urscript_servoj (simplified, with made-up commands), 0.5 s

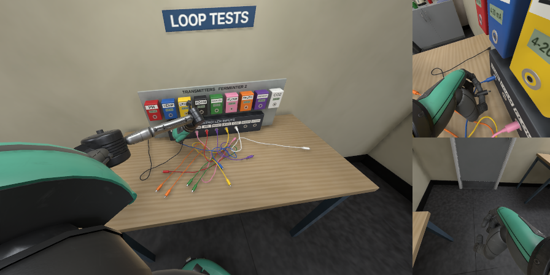R joints -4 39 22 130 22 -99 87, 420 -418 177, 38 26 -89, 26 -95 -17, 10, tips 18 29 106, 18 65 108, 7 43 74, -10 40 66, -22 39 59. L joints 51 53 -54 78 33 -100 158, 522 483 60, 39 18 -90, 65 -74 14, 1, tips 18 -35 106, 19 -57 108, 7 -46 62, -10 -43 56, -22 -42 51. Torso joints 292. Base. Head 32 37. Camera 108 46 556, 63 43 -65, 53 -85 -4
right: servoj([-0.0677, 0.6724, 0.3788, 2.2725, 0.3873, -1.7337, 1.5233])
right: rq_move(229)
right: set_thumb([0.018, 0.029, 0.106])
right: set_index([0.018, 0.065, 0.108])
right: set_middle([0.007, 0.043, 0.074])
right: set_ring([-0.010, 0.040, 0.066])
right: set_little([-0.022, 0.039, 0.059])
left: servoj([0.8897, 0.9177, -0.9462, 1.3588, 0.5770, -1.7467, 2.7640])
left: rq_move(252)
left: set_thumb([0.018, -0.035, 0.106])
left: set_index([0.019, -0.057, 0.108])
left: set_middle([0.007, -0.046, 0.062])
left: set_ring([-0.010, -0.043, 0.056])
left: set_little([-0.022, -0.042, 0.051])
set_torso([0.292])
set_base([0.000, 0.000, 0.0000])
set_head([0.5619, 0.6434])

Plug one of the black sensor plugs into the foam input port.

right: servoj([-0.0687, 0.6718, 0.3800, 2.2729, 0.3880, -1.7330, 1.5227])
right: set_thumb([0.018, 0.029, 0.107])
left: servoj([0.9335, 0.7991, -0.9686, 1.1739, 0.5223, -1.6805, 2.7283])
left: rq_move(255)
left: set_thumb([0.020, -0.049, 0.098])
left: set_index([0.021, -0.043, 0.099])
left: set_ring([-0.011, -0.043, 0.055])
left: set_little([-0.021, -0.041, 0.051])
set_base([0.000, 0.000, 0.0001])
set_head([0.5591, 0.6434])
